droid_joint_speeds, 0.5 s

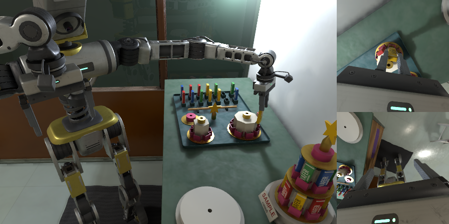R joints 126 32 -96 99 -58 98 -113, 389 -108 1220, 0 0 -100, 0 -100 0, 110. L joints 70 76 -67 52 -95 82 -11, 419 653 988, 13 4 -99, 25 -97 0, 26. Torso joints 469. Base. Camera 887 -159 1525, -69 47 -55, 57 82 -2

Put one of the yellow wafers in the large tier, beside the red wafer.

[0.00, 0.00, 0.00, 0.00, 0.00, 0.00, 0.00, 0.00, -0.25, -0.06, -0.04, -0.09, 0.12, -0.27, -0.04, 0.79, 0.000, 0.000, 0.000, 0.000]
